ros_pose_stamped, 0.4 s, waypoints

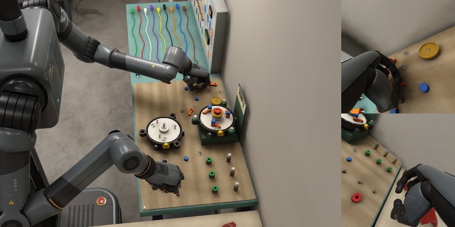R 429 -280 116, 0 0 -100, 100 1 0, 4, tips 18 32 108, 25 61 109, 6 44 75, -13 40 66. L 609 240 6, 1 0 -100, -93 -38 -1, 0, tips 17 -35 108, 25 -54 109, 6 -44 70, -13 -41 62. Base. Camera 367 -922 1148, 7 67 -74, 99 -10 1
right_pose: {position: {x: 0.4289, y: -0.2798, z: 0.1159}, orientation: {x: 0.704, y: 0.711, z: 0.001, w: 0.000}}
right_gripper: {position: 0.0035}
right_thumb: {thumb_x: 0.0176, thumb_y: 0.0322, thumb_z: 0.1078}
right_index: {index_x: 0.0252, index_y: 0.0609, index_z: 0.1090}
right_middle: {middle_x: 0.0056, middle_y: 0.0436, middle_z: 0.0745}
right_ring: {ring_x: -0.0131, ring_y: 0.0401, ring_z: 0.0663}
left_pose: {position: {x: 0.6087, y: 0.2403, z: 0.0064}, orientation: {x: -0.830, y: 0.558, z: -0.002, w: 0.003}}
left_gripper: {position: 0.0000}
left_thumb: {thumb_x: 0.0173, thumb_y: -0.0355, thumb_z: 0.1076}
left_index: {index_x: 0.0245, index_y: -0.0536, index_z: 0.1093}
left_middle: {middle_x: 0.0056, middle_y: -0.0439, middle_z: 0.0698}
left_ring: {ring_x: -0.0133, ring_y: -0.0411, ring_z: 0.0618}
base: {forward: 0.0000, left: 0.0000, turn_left: 0.000}

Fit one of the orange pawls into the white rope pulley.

right_pose: {position: {x: 0.4292, y: -0.2799, z: 0.1161}, orientation: {x: 0.704, y: 0.711, z: 0.001, w: 0.000}}
right_gripper: {position: 0.0037}
right_thumb: {thumb_x: 0.0178, thumb_y: 0.0317, thumb_z: 0.1079}
right_index: {index_x: 0.0249, index_y: 0.0602, index_z: 0.1092}
right_middle: {middle_x: 0.0056, middle_y: 0.0436, middle_z: 0.0747}
right_ring: {ring_x: -0.0132, ring_y: 0.0401, ring_z: 0.0664}
left_pose: {position: {x: 0.5910, y: 0.2208, z: 0.0322}, orientation: {x: -0.798, y: 0.603, z: -0.004, w: 0.003}}
left_thumb: {thumb_x: 0.0181, thumb_y: -0.0455, thumb_z: 0.1026}
left_index: {index_x: 0.0235, index_y: -0.0451, index_z: 0.1038}
left_middle: {middle_x: 0.0056, middle_y: -0.0439, middle_z: 0.0681}
left_ring: {ring_x: -0.0133, ring_y: -0.0415, ring_z: 0.0608}
